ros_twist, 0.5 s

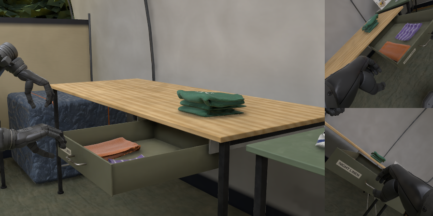R 325 -203 729, 68 4 -73, 73 4 68, 26, tips 15 26 124, 21 68 125, 4 68 125, -13 68 121, -28 70 109. L 360 83 830, 3 -7 -100, -94 33 -5, 31, tips 15 -24 124, 21 -70 125, 4 -70 125, -12 -70 122, -27 -72 109. Base. Camera -1 -1321 1062, 54 83 -18, 84 -55 0

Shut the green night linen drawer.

right_twist: {linear: {x: 0.007, y: -0.028, z: -0.032}, angular: {x: 0.01, y: -0.46, z: -0.09}}
right_gripper: {position: 0.026}
right_thumb: {thumb_x: 0.000, thumb_y: 0.000, thumb_z: 0.000}
right_index: {index_x: 0.000, index_y: 0.000, index_z: 0.000}
right_middle: {middle_x: 0.000, middle_y: 0.000, middle_z: 0.000}
right_ring: {ring_x: 0.000, ring_y: 0.000, ring_z: 0.000}
right_little: {little_x: 0.000, little_y: 0.000, little_z: 0.000}
left_twist: {linear: {x: 0.000, y: 0.000, z: 0.000}, angular: {x: 0.00, y: 0.00, z: 0.00}}
left_gripper: {position: 0.031}
left_thumb: {thumb_x: 0.000, thumb_y: 0.000, thumb_z: 0.000}
left_index: {index_x: 0.000, index_y: 0.000, index_z: 0.000}
left_middle: {middle_x: 0.000, middle_y: 0.000, middle_z: 0.000}
left_ring: {ring_x: 0.000, ring_y: 0.000, ring_z: 0.000}
left_little: {little_x: 0.000, little_y: 0.000, little_z: 0.000}
cmd_vel: {linear: {x: 0.000, y: 0.000}, angular: {z: 0.000}}
